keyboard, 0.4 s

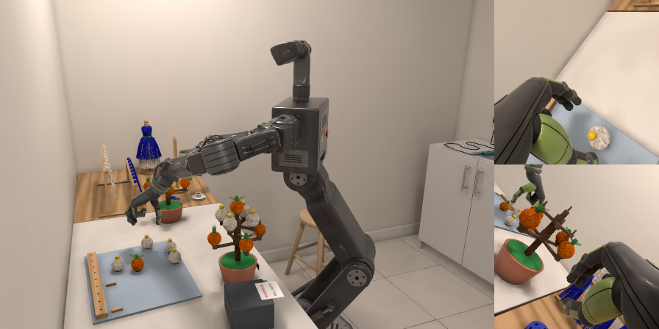R -290 579 1773, -43 78 -45, -40 -61 -68, 20, tips 15 29 124, 24 64 126, 7 65 125, -10 40 66, -22 39 60. L -358 611 1332, -1 100 1, 100 1 -8, 69, tips 15 -4 124, 24 -88 125, 7 -89 125, -10 -40 66, -22 -39 60. Base. Camera 721, 0 29 96, 100 1 0

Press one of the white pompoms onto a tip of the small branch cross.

R> x1 L> d2 f10 s11 e1 x1
